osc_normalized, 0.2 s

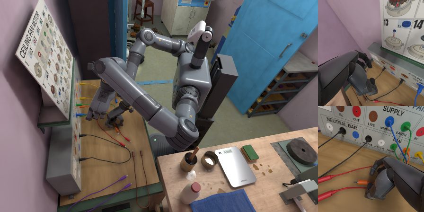R 446 219 27, -12 34 -93, 97 23 -4, 12, tips 18 26 108, 26 65 109, 6 44 75, -13 40 67. L 475 373 343, 22 -15 -96, -7 -99 14, 18, tips 17 -22 108, 26 -70 109, 6 -44 75, -13 -40 67. Base. Camera 258 825 951, -5 -67 -74, -98 -9 16

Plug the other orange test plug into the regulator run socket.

[0.013, 0.006, -0.068, 0.002, -0.008, -0.011, 0.83, 0.000, 0.006, 0.000, -0.003, -0.027, 0.000, 0.000, 0.000, 0.000, 0.000, 0.000, 0.000, 0.000, 0.000, 0.000, 0.000, 0.000, 0.000, 0.62, 0.000, 0.000, 0.000, 0.000, 0.000, 0.000, 0.000, 0.000, 0.000, 0.000, 0.000, 0.000, 0.000, 0.000, 0.000]
